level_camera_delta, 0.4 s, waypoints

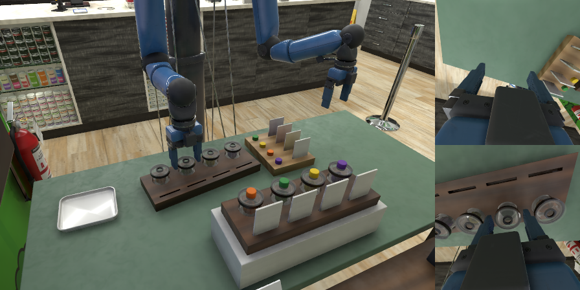R -90 536 700, 0 100 0, -86 0 -51, 66. L 430 454 954, 0 100 0, -83 0 -56, 94. Base. Camera 1466, 1 56 83, 100 -1 0

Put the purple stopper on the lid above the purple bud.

R501491500500499500504 L500500500 B500499500
